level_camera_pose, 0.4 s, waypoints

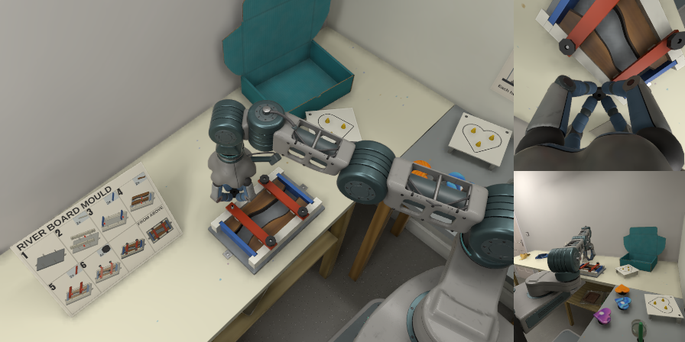R -62 962 584, 0 100 1, -69 0 -72, 18, tips 0 -19 156, 19 0 156, 0 18 156, -18 0 156. Base. Camera 1049, -1 83 56, 100 1 0
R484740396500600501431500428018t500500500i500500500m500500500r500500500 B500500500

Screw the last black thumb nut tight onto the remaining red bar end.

R483742390500600501454501411003t500511495i485500492m500484491r515500492
